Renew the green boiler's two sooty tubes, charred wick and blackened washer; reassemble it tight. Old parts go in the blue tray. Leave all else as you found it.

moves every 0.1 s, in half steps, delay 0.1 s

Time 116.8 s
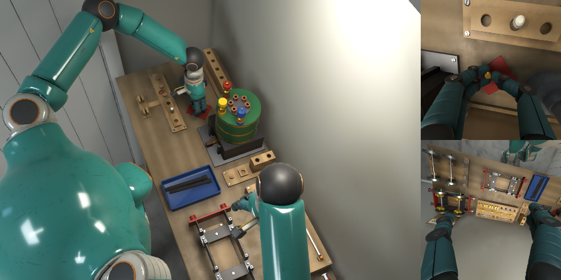C561 R526720318500600499439501579126t500425646i512574647m488574647e525689249 L490814453506599489454512588000t500509644i512490647m488493646e429711458

Lt500510501i500493500m500490500
Lt500511502i500493500m500490501
Lt500511503i500493501m500490501
Lt500510502i500497500m500496500
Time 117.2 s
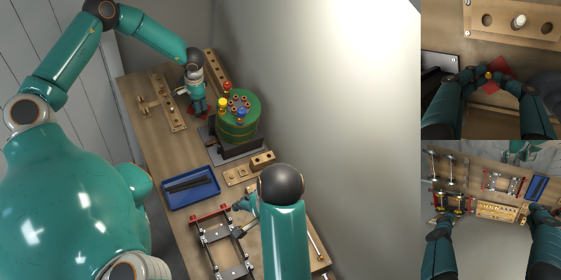C561 R527720317500600499439501579126t500425646i512574647m488574647e525689249 L490814453506599489454512588011t500513644i512484646m488485646e429711458

Lt500510503i500499500m500499500
Lt500510503i500501500m500501500
Lt500509503
Lt500509503
Lt500509503
hold
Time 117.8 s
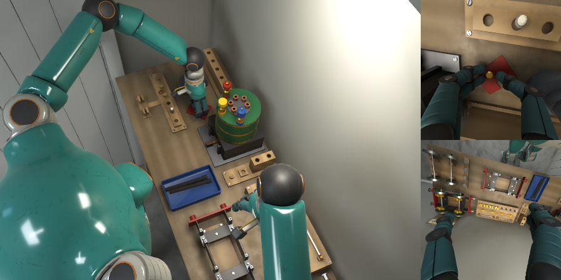C561 R527720317500600499439501579126t500425646i512574647m488574647e525689249 L491813453506599489454512588019t500518645i512482647m488482647e429710458

Lt500509503
hold
L495502504
L497482502
L497456500t500507502
L496432485t500498499
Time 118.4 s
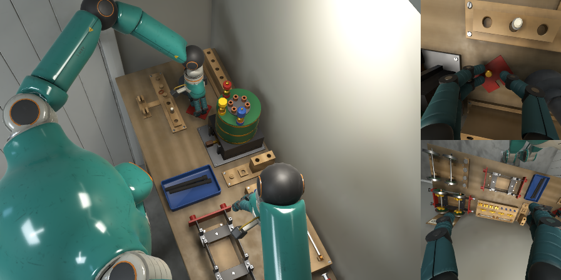C561 R527720318500600499439501579126t500425646i512574647m488574647e525689249 L490811453505599489454512588027t500526647i512482647m488482647e428709458

L491428469t500494498
L485448441500500500500t500493498
L480472415503506498500
L496498400508526491500
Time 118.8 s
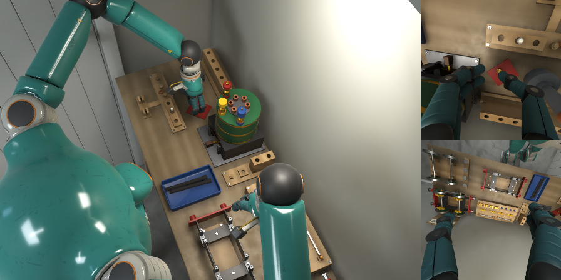C561 R526720317500600499439501579126t500425646i512574647m488574647e525689249 L487798443506599490455512588021t500521646i512482647m488482647e424699457

L516514397516546485500
L530524411519556483500
L537524433521556484500
L533520454519544488500e555496460
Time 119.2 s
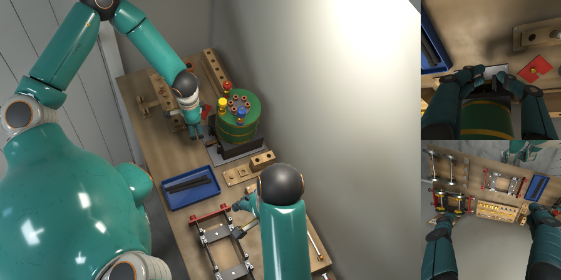C561 R527720317500600499439501579126t500425646i512574647m488574647e525689249 L491801423515599499488503599020t500519645i512482647m488482647e433693451

L524514469514532492500e541496468
L512508486506516495500e519500485
L502506496
hold
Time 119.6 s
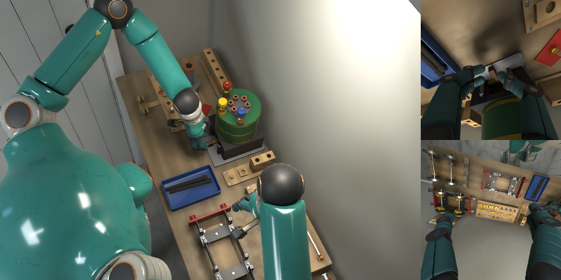C561 R527720317500600499439501579126t500425646i512574647m488574647e525689249 L496804418520598504508494600020t500519645i512482647m488482647e442693444

L500500500500500500500
hold
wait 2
L504520505e502524509
L508538507e503546518
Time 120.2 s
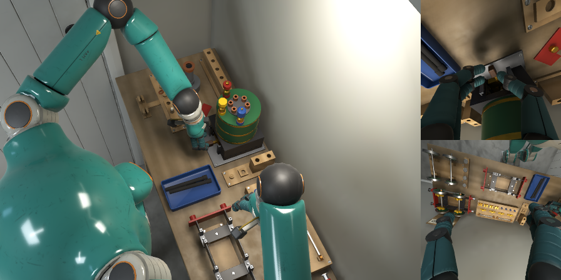C561 R527720317500600499439501579126t500425646i512574647m488574647e525689249 L496804418521598504508494600020t500519645i512482647m488482647e441693444

L509542505e509546511
L508536504
L505520504
hold
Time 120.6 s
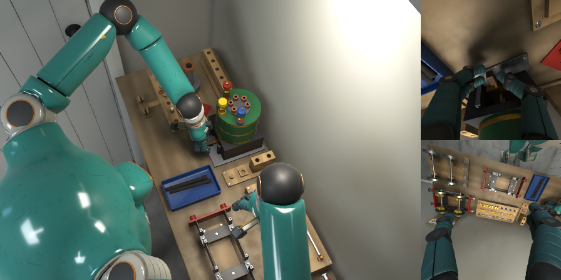C561 R527720318500600499439501579126t500425646i512574647m488574647e525689249 L498811419521598504508494600020t500519645i512482647m488482647e443701446

L500502500
Lt500496500i500504500m500504500
Lt500495500i500505500m500505500
Lt500495500i500505500m500505500
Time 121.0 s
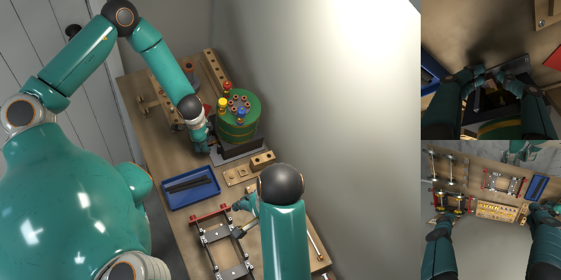C561 R527720317500600499439501579126t500425646i512574647m488574647e525689249 L498813419521598504508494600019t500518645i512483647m488483647e443703446

Lt500495500i500505500m500505500
Lt500495500i500505500m500500499
Lt500499500i500505500m500499500
Lt500501500i500505500
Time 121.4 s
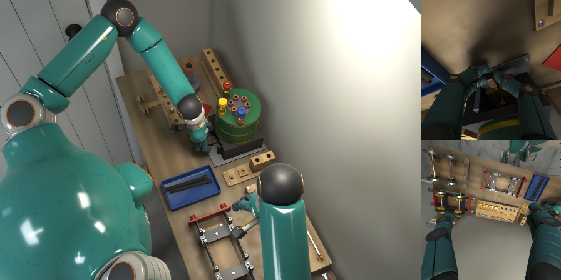C561 R527720317500600499439501579126t500425646i512574647m488574647e525689249 L498813419521598504508494600008t500512646i512490647m488486647e443702446

Li500506500
Lt500495498i500502499m500504499
Lt500490496i500504497m500507497
Lt500487495i500505497m500509497
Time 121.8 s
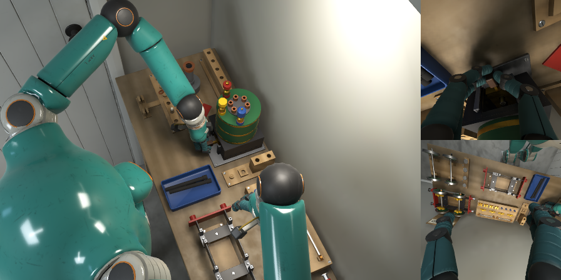C561 R527720317500600499439501579126t500425646i512574647m488574647e525689249 L498813419521598504508494600004t500512645i512495646m488486647e443702446

hold
Lt500491497m500510497
Li500502499m500511496
hold
L496500498t500491496i500502499m500512496
L480500490
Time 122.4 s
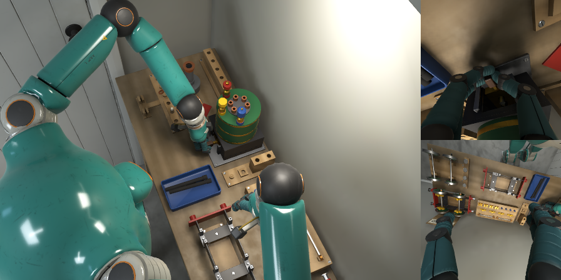C561 R527720317500600499439501579126t500425646i512574647m488574647e525689249 L498813419521598504508494600000t500509645i512498644m488485647e443702446

L459500483e482502516
L447500478e472512526
L442500474e466522531
L442498477e465524530
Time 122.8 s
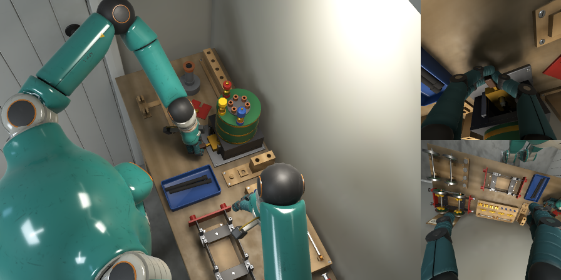C561 R527720317500600499439501579126t500425646i512574647m488574647e525689249 L490813416521598504508494600000t500509645i512499644m488486647e440703450

L443500476e464526528
L446500476e467530526
L451498479
L462502484
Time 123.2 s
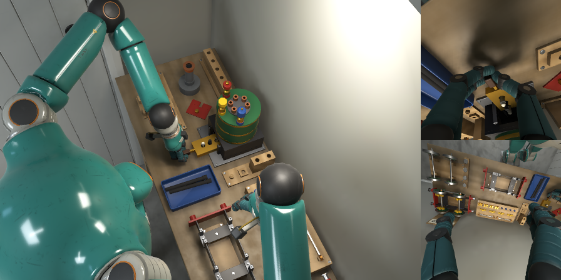C561 R527720317500600499439501579126t500425646i512574647m488574647e525689249 L478812411521598504508494599000t500509645i512499644m488485647e432709456

L477502490e485516509
L485510494e487526510
L492514496e492526509
hold
